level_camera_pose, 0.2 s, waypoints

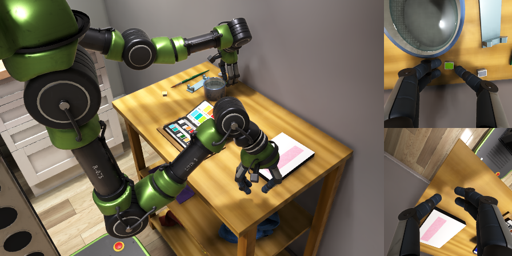R 124 709 588, 0 100 0, -98 0 21, 25, tips 0 -21 145, 12 21 147, -12 20 147. L 93 742 1153, 0 100 0, -41 0 91, 26, tips 0 22 145, 12 -21 147, -12 -21 147. Base. Camera 771, -4 65 76, 100 6 0
R531677397500600500402500521025t500500500i500500500m500500500 L523685538500600500459500591026t500500500i500500500m500500500 B500500500

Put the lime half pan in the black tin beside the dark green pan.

Rt500499500 L523687538500600500457500590026t500501501m500499500
